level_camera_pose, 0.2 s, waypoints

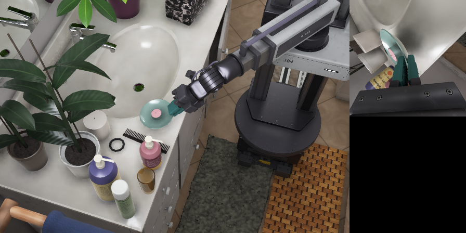R -30 1190 789, -68 73 -12, 72 69 12, 6. Base. Camera 1257, -2 84 54, 100 2 0
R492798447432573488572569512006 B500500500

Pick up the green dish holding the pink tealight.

R492790447432572488571569512000
